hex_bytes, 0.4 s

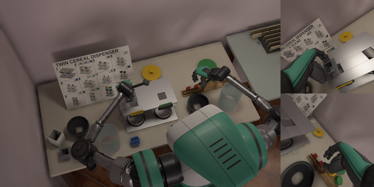R 285 1551 977, -6 100 1, -62 -5 79, 15, tips 15 32 124, 24 61 125, 7 62 125, -10 40 66, -21 39 59. L -84 1485 857, 13 99 -8, 30 -12 -95, 43, tips 14 -18 124, 24 -74 125, 7 -77 125, -10 -43 56, -22 -41 51. Base. Camera 2464, -2 86 50, 100 2 0

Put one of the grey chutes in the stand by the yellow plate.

800800800800800800D8880080080080080080080080080080080080080080080084A7FC8D27F980A82EB65800800800800800800800800800800800800800800800800800800
